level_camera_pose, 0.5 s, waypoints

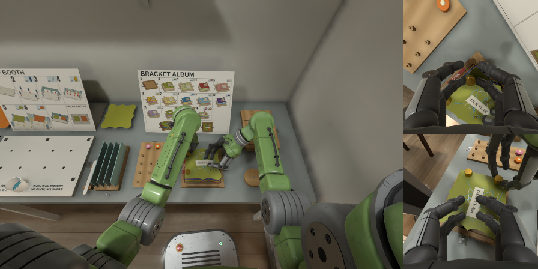R 40 699 325, -67 71 -23, -34 -1 94, 20, tips 19 -18 147, 18 18 147, -18 18 147, -18 -19 147. L -72 708 377, -10 99 10, 70 0 71, 26, tips 18 21 146, 18 -20 147, -18 -16 145, -18 17 145. Base. Head -5 57. Camera 777, 0 84 55, 100 0 0
R510675331433571477466499594020t500500500i500500500m500500500r500500500 L482677344490599510570500571026t500500500i500500500m500500500r500500500 B500500500 E500500

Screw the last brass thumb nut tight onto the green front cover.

R510676331434571476466500594020i500501500m500500501r500497502 L482677345491599511577500564029t500501500i500498500m500495501r500505500
